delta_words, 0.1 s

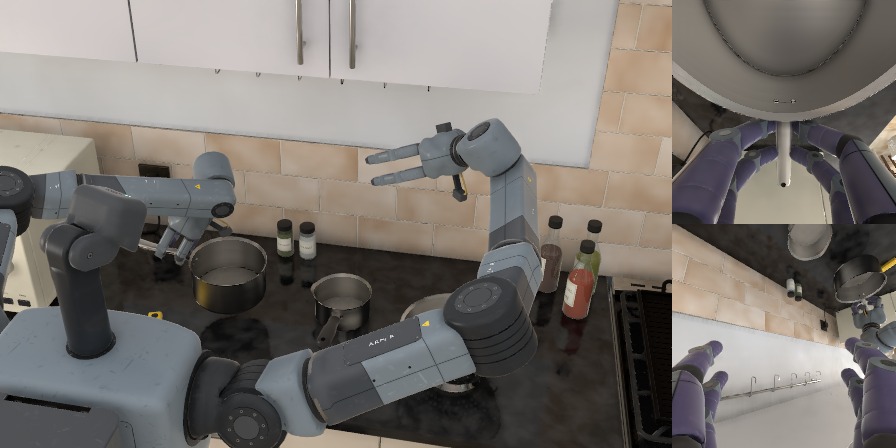R 151 818 1493, -44 50 74, -86 0 -51, 151, tips 22 -87 176, 22 87 176, -22 87 176, -22 -87 176. L -379 1118 1595, -44 88 17, -30 4 -95, 0, tips 22 11 174, 22 -7 174, -22 -16 174, -22 17 174. Camera 1274, 0 55 84, 100 0 0

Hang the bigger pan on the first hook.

R near 1t500500500i500500500m500500500r500500500 L right 6 up 36 away 2 tipaway 3 cw 10 tipright 1t500483492i500526485m500528486r500471486
